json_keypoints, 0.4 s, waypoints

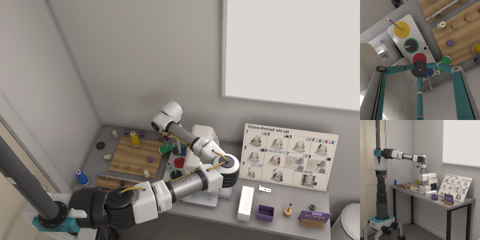R 503 -324 931, 1 0 -100, 94 34 1, 39, tips 0 -24 198, 24 13 199, -23 12 199. Base. Camera -418 -512 2281, 63 11 -77, 6 -99 -9
{"arm": {"points": [501.2, -324.9, 1050.5, 475.0, -334.5, 930.2, 530.5, -314.4, 930.9], "thumb": [0.0, -24.4, 198.1], "index": [23.9, 13.2, 198.7], "middle": [-23.1, 12.2, 198.8]}, "base": [0.0, 0.0, 0.000]}

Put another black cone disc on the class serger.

{"arm": {"points": [501.1, -324.7, 990.2, 481.9, -331.6, 869.9, 523.5, -316.5, 870.5], "thumb": [0.0, -14.5, 195.3], "index": [7.8, 4.3, 193.7], "middle": [-7.2, 4.2, 193.8]}, "base": [0.1, -0.1, 0.000]}
